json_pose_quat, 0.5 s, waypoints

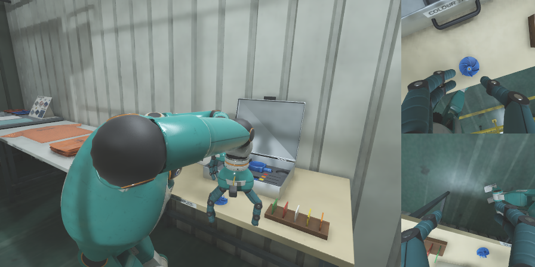R 328 -303 153, 0 0 -100, -96 28 0, 96, tips 0 -57 146, 12 56 147, -12 56 147. L 356 23 105, 4 3 -100, 48 -88 0, 44, tips 0 31 145, 12 -31 146, -12 -30 147. Base. Camera 191 -789 511, 9 96 -25, 100 -9 1
{"right": {"position": [0.328, -0.303, 0.153], "rotation": [0.002, 0.600, -0.800, -0.002], "gripper": 0.096, "thumb": [0.000, -0.057, 0.146], "index": [0.012, 0.056, 0.147], "middle": [-0.012, 0.056, 0.147]}, "left": {"position": [0.356, 0.023, 0.105], "rotation": [0.008, -0.969, -0.248, -0.025], "gripper": 0.044, "thumb": [0.000, 0.031, 0.145], "index": [0.012, -0.031, 0.146], "middle": [-0.012, -0.030, 0.147]}, "base": [0.000, 0.000, 0.000]}

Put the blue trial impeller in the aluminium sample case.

{"right": {"position": [0.329, -0.303, 0.153], "thumb": [0.000, -0.058, 0.146], "index": [0.012, 0.057, 0.146], "middle": [-0.012, 0.056, 0.146]}, "left": {"position": [0.357, 0.022, 0.076], "rotation": [0.008, -0.967, -0.252, -0.026], "gripper": 0.034, "thumb": [0.000, 0.026, 0.145], "index": [0.012, -0.021, 0.146], "middle": [-0.012, -0.025, 0.147]}}
